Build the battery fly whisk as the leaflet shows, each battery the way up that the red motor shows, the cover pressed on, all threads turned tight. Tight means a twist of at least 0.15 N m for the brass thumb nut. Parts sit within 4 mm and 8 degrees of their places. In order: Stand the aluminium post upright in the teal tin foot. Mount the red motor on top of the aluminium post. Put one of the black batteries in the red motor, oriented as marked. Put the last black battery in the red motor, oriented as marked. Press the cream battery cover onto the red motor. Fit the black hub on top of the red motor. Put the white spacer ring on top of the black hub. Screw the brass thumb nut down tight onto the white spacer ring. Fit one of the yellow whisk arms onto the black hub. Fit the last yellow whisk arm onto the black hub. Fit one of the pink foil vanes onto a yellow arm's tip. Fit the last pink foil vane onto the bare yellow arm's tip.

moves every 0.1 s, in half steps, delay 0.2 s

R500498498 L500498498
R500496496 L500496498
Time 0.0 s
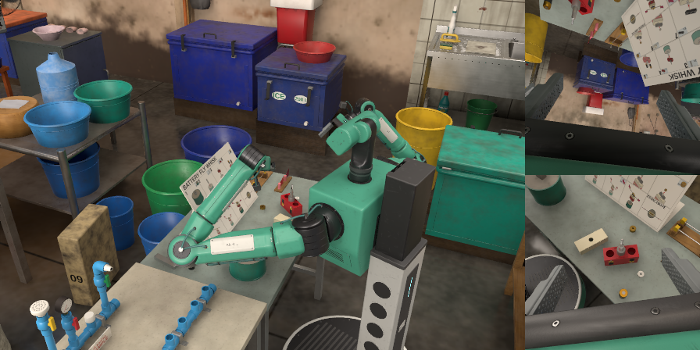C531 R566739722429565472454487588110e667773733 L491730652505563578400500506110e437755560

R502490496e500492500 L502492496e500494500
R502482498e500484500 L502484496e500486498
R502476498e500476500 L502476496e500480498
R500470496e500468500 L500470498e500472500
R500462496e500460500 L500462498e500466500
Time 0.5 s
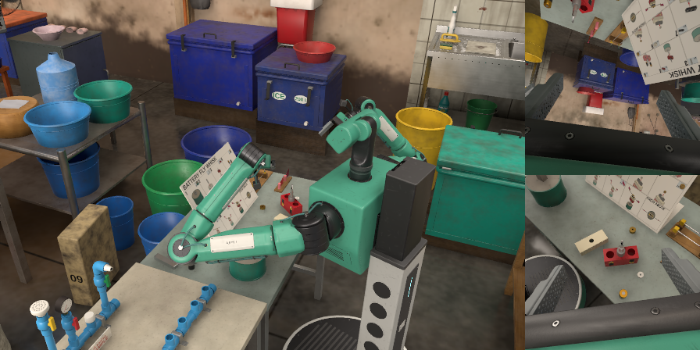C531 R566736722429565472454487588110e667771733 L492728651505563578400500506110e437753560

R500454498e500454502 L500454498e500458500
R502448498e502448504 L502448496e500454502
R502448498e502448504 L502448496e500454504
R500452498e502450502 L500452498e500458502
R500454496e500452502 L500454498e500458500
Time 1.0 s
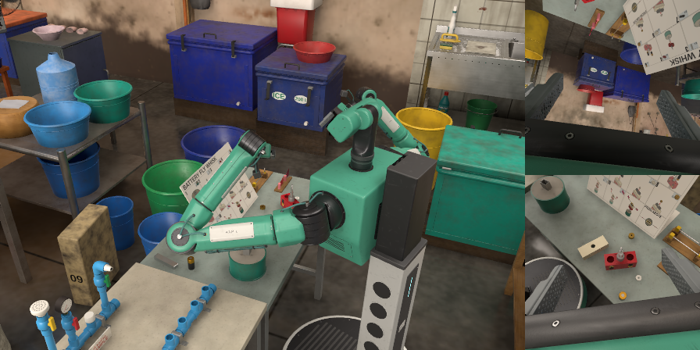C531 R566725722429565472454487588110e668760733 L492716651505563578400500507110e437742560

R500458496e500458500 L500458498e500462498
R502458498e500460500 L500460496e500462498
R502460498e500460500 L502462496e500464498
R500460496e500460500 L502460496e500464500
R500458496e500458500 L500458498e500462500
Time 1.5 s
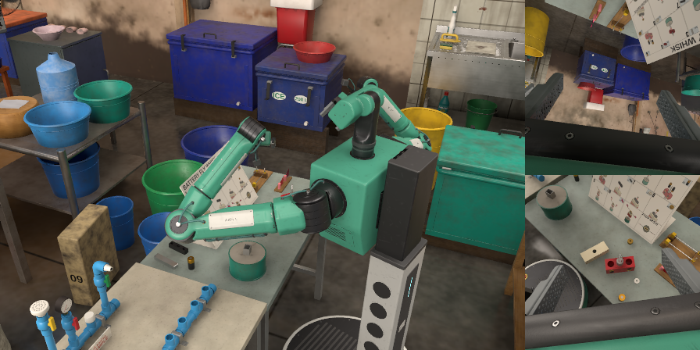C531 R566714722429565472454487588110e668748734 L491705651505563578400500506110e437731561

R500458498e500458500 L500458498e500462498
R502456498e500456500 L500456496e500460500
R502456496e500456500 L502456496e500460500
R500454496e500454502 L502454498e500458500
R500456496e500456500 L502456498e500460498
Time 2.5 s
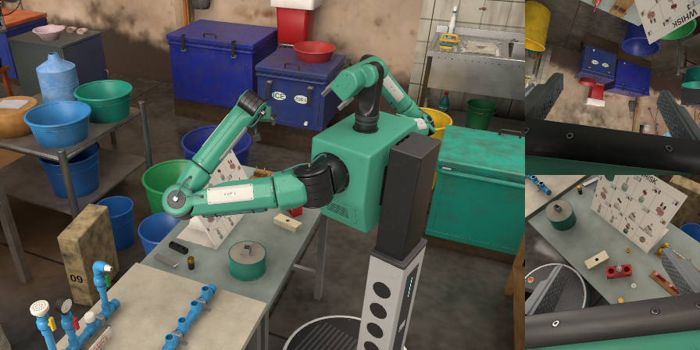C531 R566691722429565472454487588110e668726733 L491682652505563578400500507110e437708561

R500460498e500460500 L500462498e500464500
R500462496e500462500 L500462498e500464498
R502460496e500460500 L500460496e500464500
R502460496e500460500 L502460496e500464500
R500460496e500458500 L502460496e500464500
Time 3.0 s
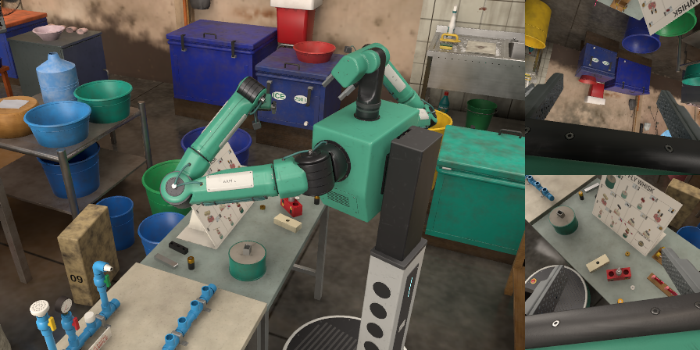C531 R566680722429565472454487588110e668715734 L491671652505563578400500506110e437697561

R500458496e500456500 L500458496e500462500
R502454498e500454502 L500454496e500460500
R502458498e500458500 L502458496e500462498
R500456496e500456500 L502458496e500460500
R500456496e500454500 L500456496e500458498
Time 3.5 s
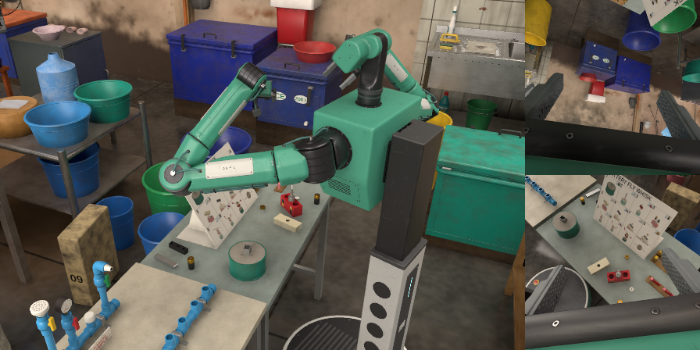C531 R566669722429565472454487588110e668704734 L491660652505563578400500506110e437686561

R502456496e500454500 L500456496e500460498
R502460496e500460498 L500460498e500464498
R500466496e500466496 L502466498e502468496
R500474496e500474498 L502476496e502476496
R502482496e500482500 L500484496e500486496
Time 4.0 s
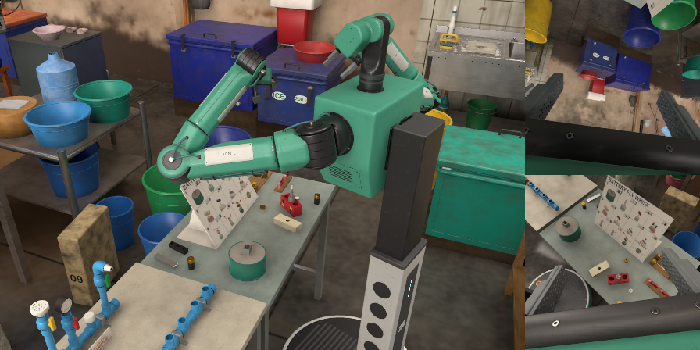C531 R566658722429565472454487588110e668693733 L491649652505563578400500506110e437675560

R502490496 L500490496
hold
hold
hold
B501499500
B509494497
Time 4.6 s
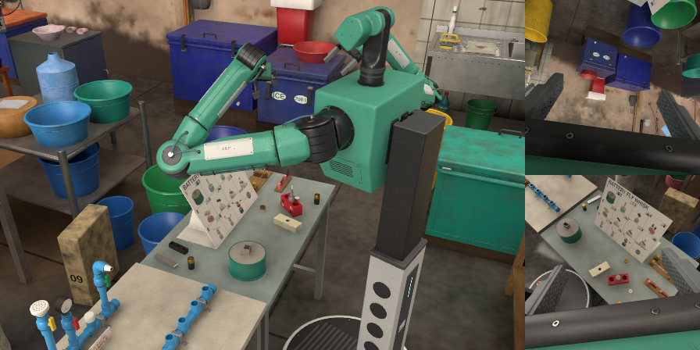C531 R566656722429565472454487588110e667690733 L491647652505563578400500506110e437671560

B521486493
B534478489
B542473487
B544472486
B540474487
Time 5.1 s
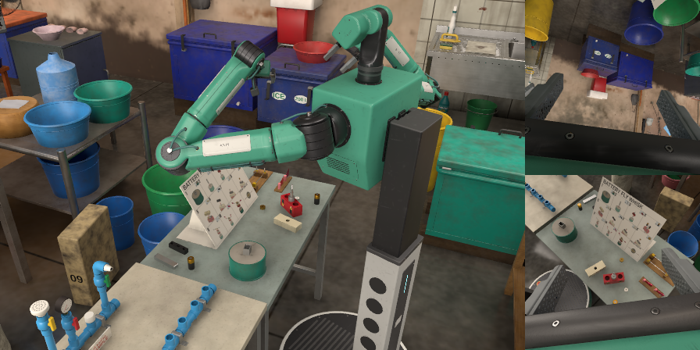C531 R566655729428565474456486588110e667689741 L490646660506562578400500508110e434671572

B531480490
B517489494
hold
hold
hold
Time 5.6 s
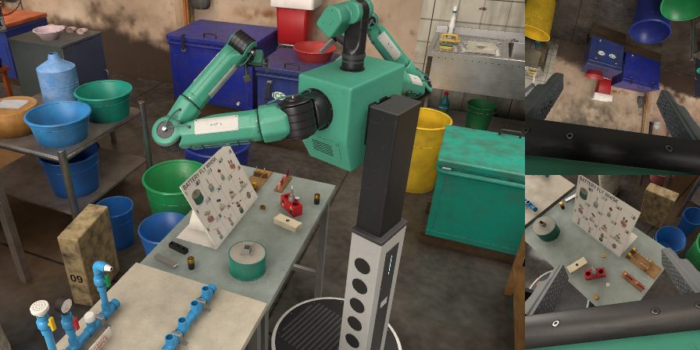C531 R564656755427564476459487590110e666690758 L486647689510563577401500512110e426671599

hold
hold
hold
hold
hold
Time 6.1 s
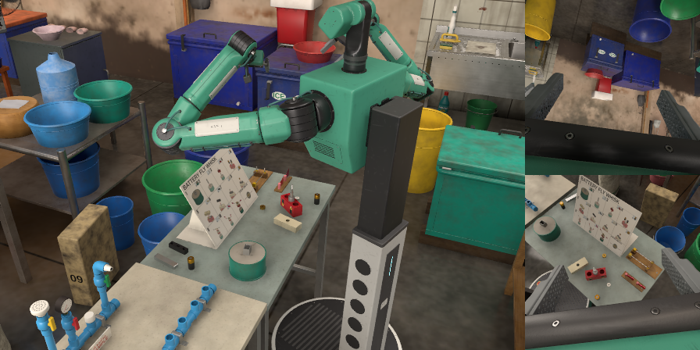C531 R565656753427565477459487590110e667689758 L486647687510563577401500512110e426671599

hold
hold
L492514494498500494500
L484530486496500486500
L472552472492500476500
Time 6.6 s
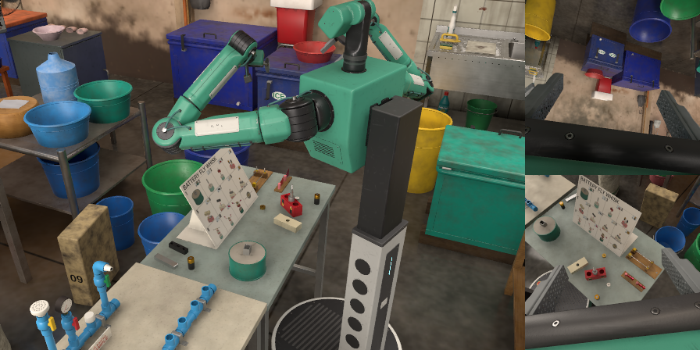C531 R565655753427565477459487590110e667690758 L486647687510563577401500512110e426671599

L464570458488500470491
L456584452484500466500
L454588452482500464500
L452590454478500464500
L452592454476498466493
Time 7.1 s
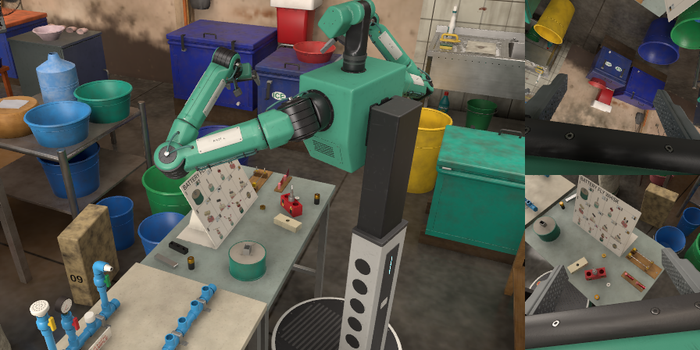C531 R565655753427565477459487590110e667690758 L478662680524566571403523511101e431685578

L452590454474498470500
L452590454472498474500
L452590454470496476500
L452592452468496476492
L450592452468496480500
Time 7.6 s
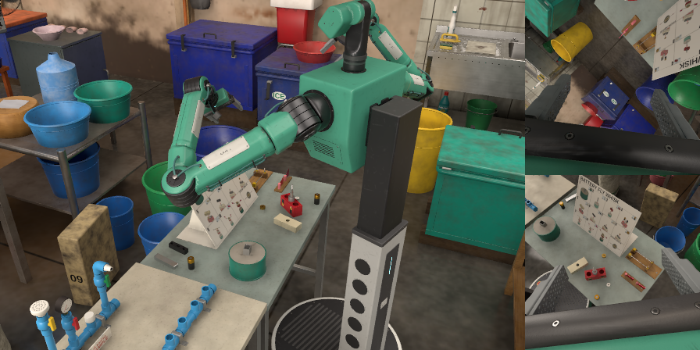C531 R565655753427565477459487590110e667690758 L466685669543570558414550503094e440691554

L450592452466496482500
L450590452466494484500
L450590452466494488493
L450592452466494490500
L450592454466496492500
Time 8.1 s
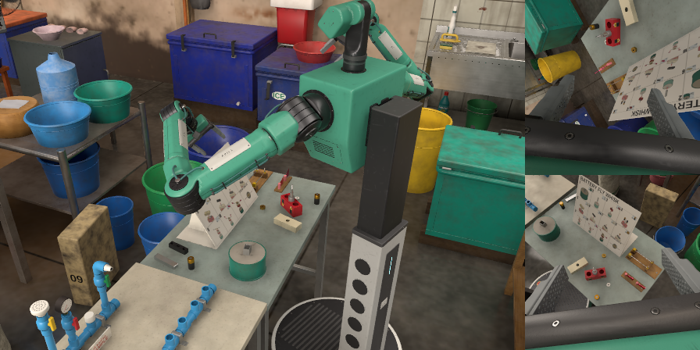C531 R565655753427565477459487590110e667689758 L451712655556574536427565480086e443691547

L450592456466494496500
L448594456466494498493
L450594458468494500500
L450594460470494502500
L450596462472494504500
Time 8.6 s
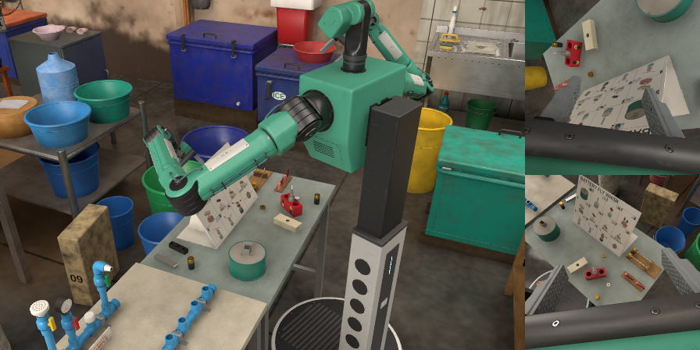C531 R565655753427565477459487590110e667689758 L437737643560578515433560456072e443695550

L450596464474492506494
L450596464474492508500
L450598466476494508500
L452598470478494510500
L452598472478492512494
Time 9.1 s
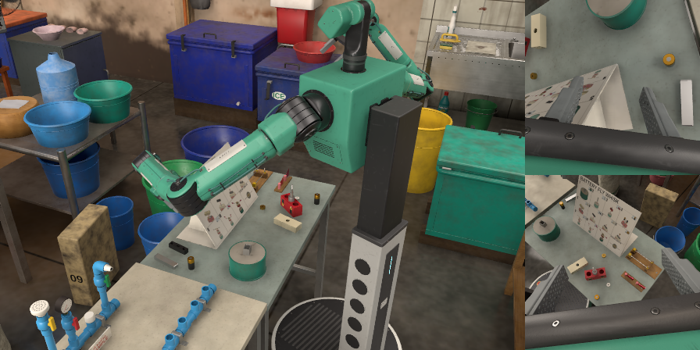C531 R565655753427565477459487590110e667690758 L424764633558581498436545438066e443701558

L450600472476492514500
L450600474474490516492
L452596480474488518500
L456590484474488522500
L466568494478490522500
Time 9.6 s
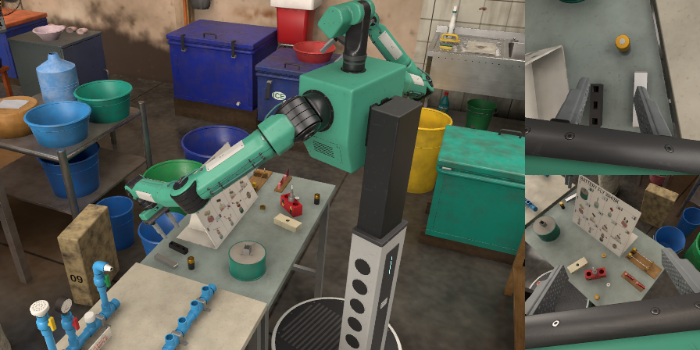C531 R565655753427565477459487590110e667690758 L410791625551584483438523425052e443708573

L478544500484490520500
L488520502492494512500
L496506498
hold
hold
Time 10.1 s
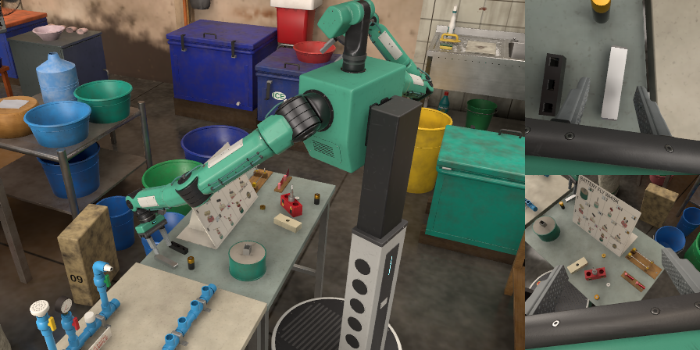C531 R565655753427565477459487590110e667690758 L403807623540587472443500418052e444712588

hold
hold
hold
L504498500
hold
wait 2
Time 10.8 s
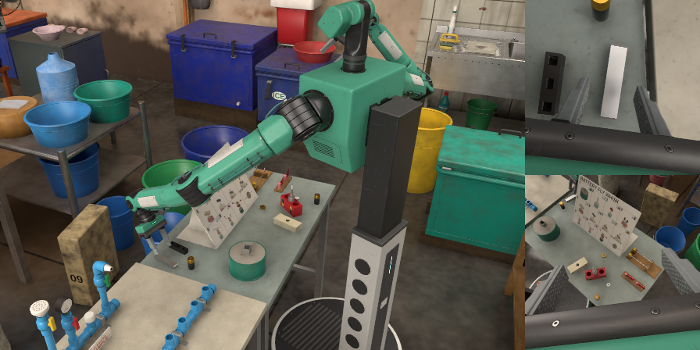C531 R565655753427565477459487590110e667690758 L403807624540587473443500418052e444712588

L502506496
L502518492
L502530490
L502538490500498502500
L502540492
L502536496
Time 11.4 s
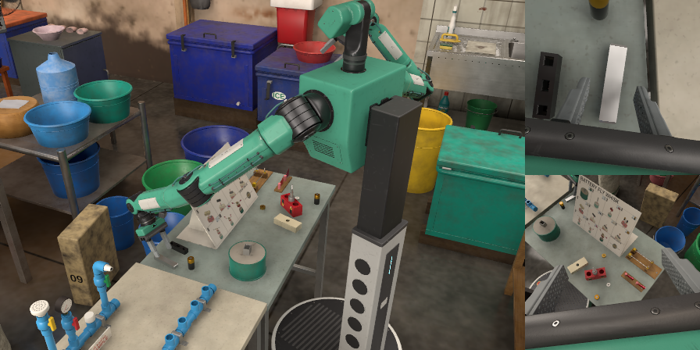C531 R565655753427565477459487590110e667690758 L403811623540587473443501418052e445714590

L502524498
L500514498
hold
hold
L502498498
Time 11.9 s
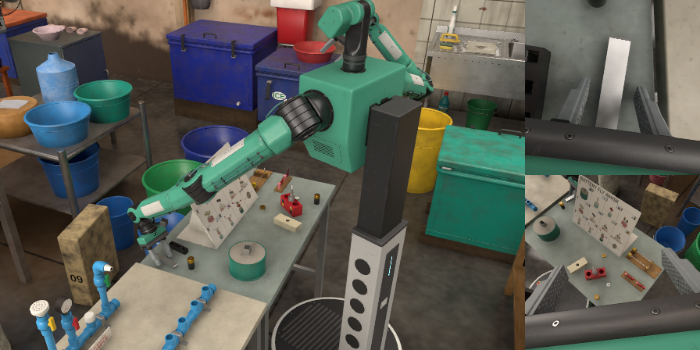C531 R565655753427565477459487590110e667690758 L403819622540588473444500417052e447717599

L502498498500500500460
L502498500500500500460
L502498500500500500460
L502498498500500500475
hold
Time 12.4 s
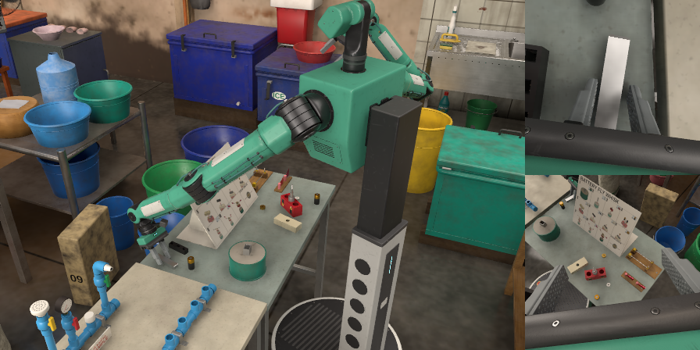C531 R565655753427565477459487590110e667690758 L403819622540588473444500417035e447717599

hold
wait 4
L502488498
L502474498
L506454496502500498500
L516438494504498496500
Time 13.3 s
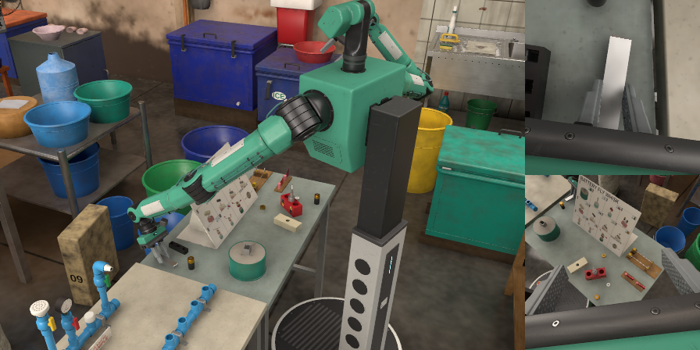C531 R565655753427565477459487590110e667690758 L403818622540588473444500417023e447716598

L540430490512492488500e498488406
L564430488522486480500
L584436484532482476500
L594442484540478478500
L594444486548476484500
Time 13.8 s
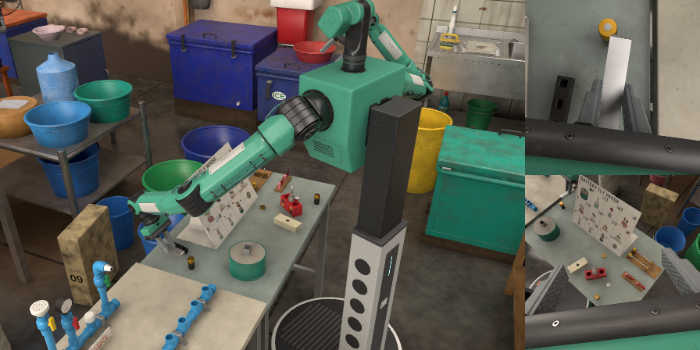C531 R565655753427565477459487590110e667690758 L412802620549586485450514415023e446713574

L592442488552474490500
L586444490552474500500
L580450494550474510500e544422380
L572456498544476516500
L562462500540476520500
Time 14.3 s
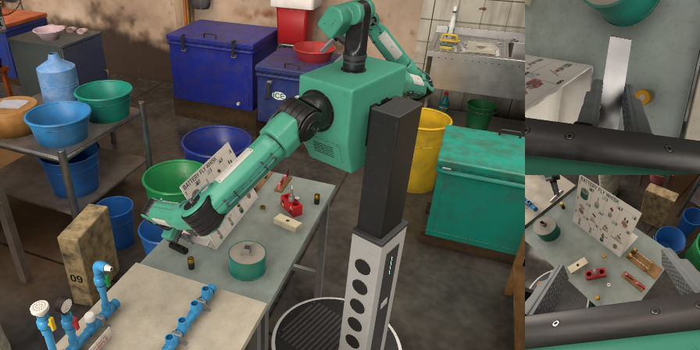C531 R565655752427565477459487590110e667690758 L436788617553578533469553421023e456703537

L556468500534476524500
L552474502528478528500
L550478504524480530500
L550480506522478534500
L556480506520474540500
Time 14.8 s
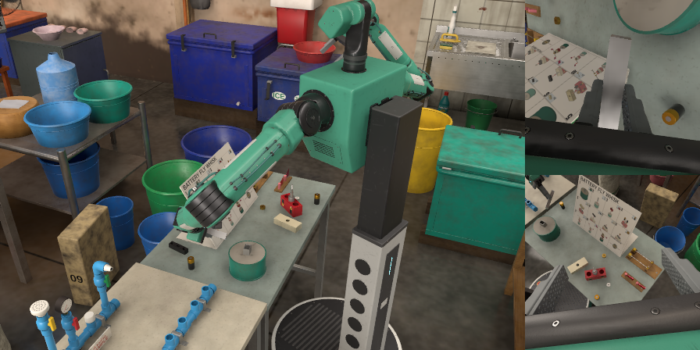C531 R565655753427565477459487590110e667689758 L452779617526571565470570435023e464680517

L560480508514472546500
L560480510508470550500
L556482514502468552500
L556486514494468550500e564580488
L558492514488468548500e610614482
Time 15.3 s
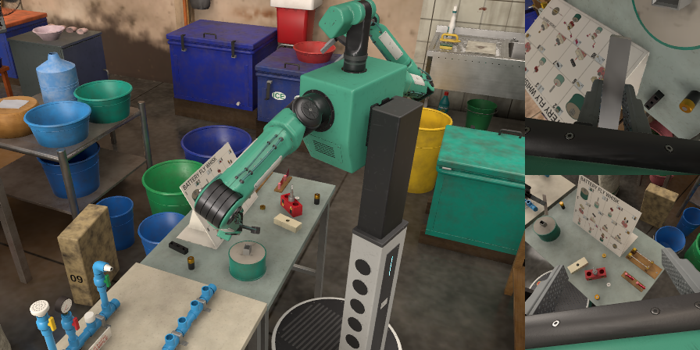C531 R565655753427565477459487590110e667689758 L467774620481563575457564436023e470675511

L560494512482468548500e638630495
L560494516476468546500
L558498518470466540500
L554500518468468536500
L554500516466470530500
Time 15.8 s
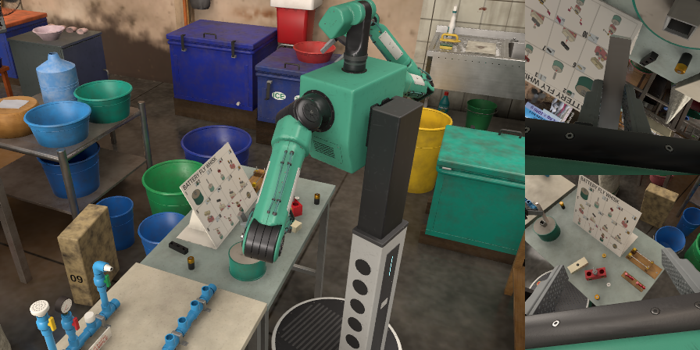C531 R565655752427565477459487590110e667689758 L483772624435554554457533416023e499704509

L546498512468474522500
L534498508476480514500
L520500502486488508500
hold
hold
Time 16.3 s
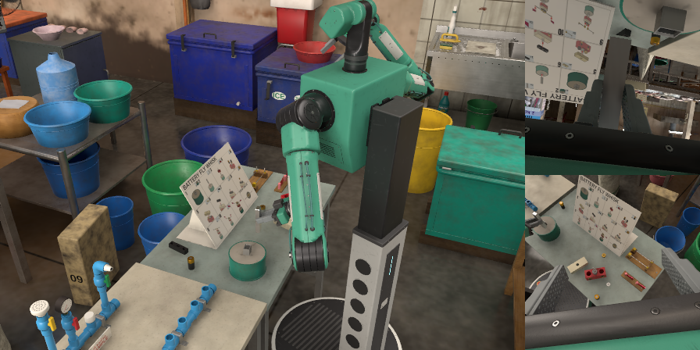C531 R565656753427565477459487590110e667689758 L495772628415548522475500403023e532727525

hold
hold
hold
hold
L498500498
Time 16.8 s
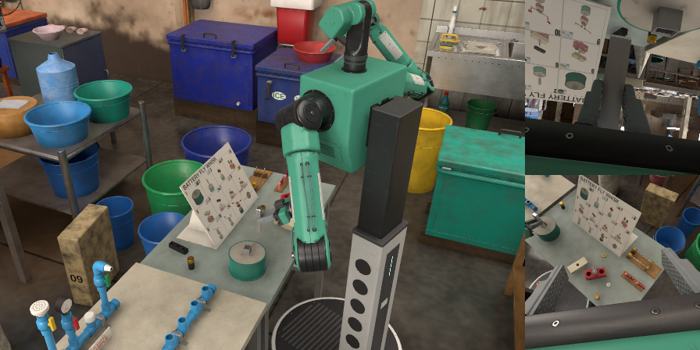C531 R565655753427565477459487590110e667689758 L495772628414548521476499403023e534729526

hold
hold
hold
L494502488
L486504478
L474510464
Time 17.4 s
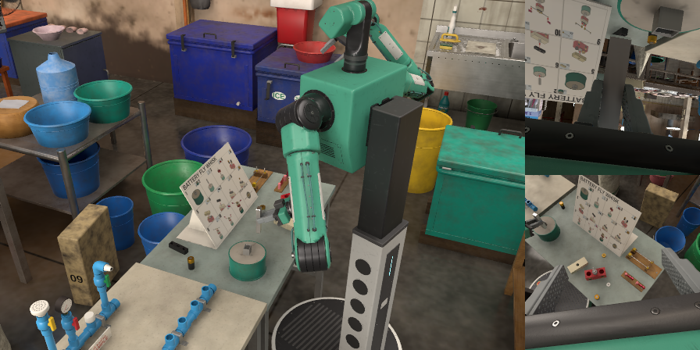C531 R565655753427565477459487590110e667689758 L495772628414548521476499403023e534729526

L464512452
L462514446500498500500
L464514450
L476514466
L488514482
